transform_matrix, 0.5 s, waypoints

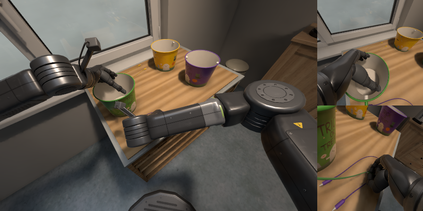R 472 91 7, 13 20 -97, 83 -55 0, 0, tips 17 38 106, 19 54 109, 7 45 63, -10 42 56, -22 42 51. L 563 242 159, 36 -44 -82, -77 -63 0, 96, tips 15 13 123, 21 -105 125, 4 -107 125, -13 -107 121, -28 -105 102. Base. Head 9 34. Camera 229 15 460, 61 12 -78, 14 -99 -4
right matrix: 0.535 0.835 0.130 0.472 0.810 -0.551 0.202 0.091 0.240 -0.003 -0.971 0.007; gripper: 0.000; thumb: 0.017 0.038 0.106; index: 0.019 0.054 0.109; middle: 0.007 0.045 0.063; ring: -0.010 0.042 0.056; little: -0.022 0.042 0.051
left matrix: 0.521 -0.773 0.362 0.563 -0.632 -0.635 -0.445 0.242 0.574 0.003 -0.819 0.159; gripper: 0.096; thumb: 0.015 0.013 0.123; index: 0.021 -0.105 0.125; middle: 0.004 -0.107 0.125; ring: -0.013 -0.107 0.121; little: -0.028 -0.105 0.102
base: 0.000 0.000 0.000
head: 0.149 0.601

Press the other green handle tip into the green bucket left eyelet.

right matrix: 0.535 0.835 0.129 0.472 0.810 -0.551 0.202 0.092 0.240 -0.004 -0.971 0.006; thumb: 0.021 0.061 0.089; index: 0.025 0.031 0.090; little: -0.021 0.041 0.052
left matrix: 0.696 -0.535 0.480 0.568 -0.437 -0.845 -0.308 0.245 0.570 0.004 -0.822 0.123; index: 0.021 -0.107 0.124
